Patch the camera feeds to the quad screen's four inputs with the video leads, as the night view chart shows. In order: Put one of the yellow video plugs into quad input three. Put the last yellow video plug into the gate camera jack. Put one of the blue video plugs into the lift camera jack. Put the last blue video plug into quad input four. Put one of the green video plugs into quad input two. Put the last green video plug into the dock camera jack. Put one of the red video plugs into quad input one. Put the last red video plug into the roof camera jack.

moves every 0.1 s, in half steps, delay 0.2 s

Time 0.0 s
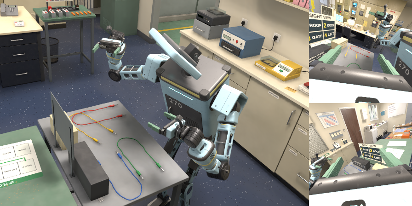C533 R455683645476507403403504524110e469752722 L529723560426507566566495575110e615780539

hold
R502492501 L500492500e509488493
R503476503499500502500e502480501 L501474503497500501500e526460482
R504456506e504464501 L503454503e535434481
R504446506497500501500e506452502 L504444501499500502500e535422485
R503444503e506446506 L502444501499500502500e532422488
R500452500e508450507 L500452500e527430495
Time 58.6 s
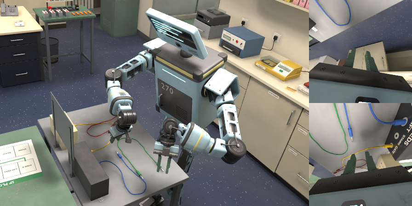C533 R487772565475593528424500434029e477713621 L544760507495588453600500491029e623729520

R514540494499512501500 L584486462497472500500
R499536507497510500500 L583486463496472499500
R496522507 L572488469497476497500
L556490476499482499500
L531494485500490500500
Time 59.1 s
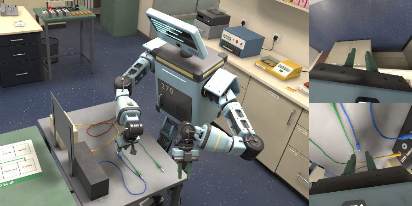C533 R493781561479593531417500444029e483718618 L568757496509587451598500518029e640722522

L511500494500496500500
hold
L499500501
hold
hold
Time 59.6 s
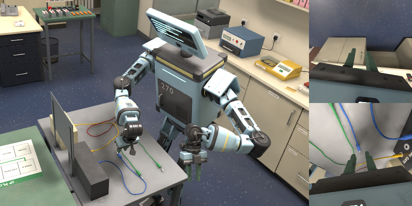C533 R493781561479593531417500444029e483718618 L573756493512587452597500524029e643720523

R501520504500502500497
R500540508500502500495
R500550511500502500500
R500548511500502500500
R499542510
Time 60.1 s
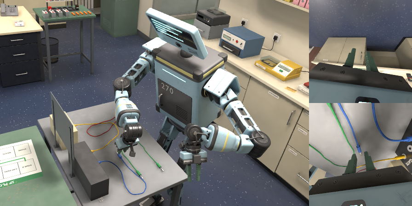C533 R493787562479593531416500445024e484722619 L573756494512587452597500524029e643720522

R496534510
R495526509
R496520507
hold
hold
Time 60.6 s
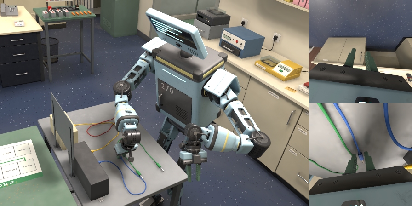C533 R492796565480593532416500446024e483727621 L573756494512587452597500524029e643720522

R500500500
hold
hold
R500500500500500500476
hold
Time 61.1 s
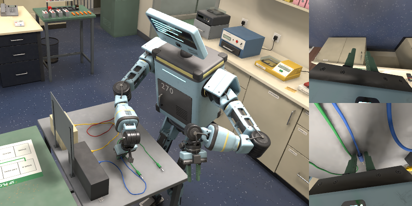C533 R492797565480593531416500446024e483728621 L573756494512587452597500524029e643720522

hold
hold
R500492500
R500476500e490482499
R493466510500496500500e476476508
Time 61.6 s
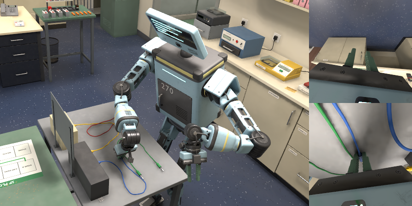C533 R492797565480593531416500446012e483727621 L573756494512587452597500524029e643720522

R481464523500488500500e458478521
R468470539501480499500e444482535
R456482552503472500500e433484549
R447488560503466500500e429484559
R445490566503464500500e432484565
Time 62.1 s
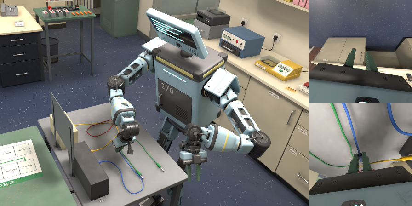C533 R486788573475593528425499434012e470722628 L573756494512587452597500524029e643720523

R445490566503464500500e436480569
R445490566503464500500e442478572
R446490565504466499500e446480576
R445488563501466499500e452476579
R445492566501464499500
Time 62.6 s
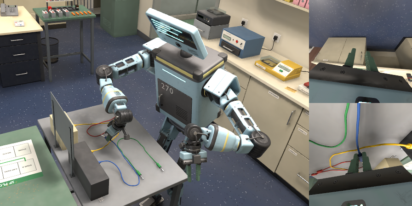C533 R470785591466592518452500412012e453716648 L573756494512587452597500524029e643720522

R446490565503464500500
R447490566503464500500
R447490563503464500500
R446490565501466499500e481474598
R446492565501466499500e486474601
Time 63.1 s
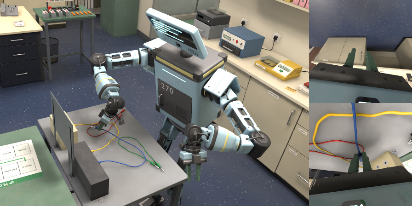C533 R455783609461592506486500401012e443710673 L573756494512587452597500524029e643720523

R446490565500464500500e493478605
R449492565501464499500e502484607
R450490560501464499500e510484604
R450494555501464501500e516488596
R453500540501464501500e516494576
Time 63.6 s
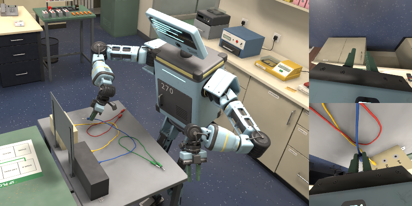C533 R439780626462592492520500402012e443705702 L573756494512587452597500524029e643720523

R455506518500464500500e512496548
R460512498500466500500
R469512486500472500500
R481512488501482499500
R493506493500492500500
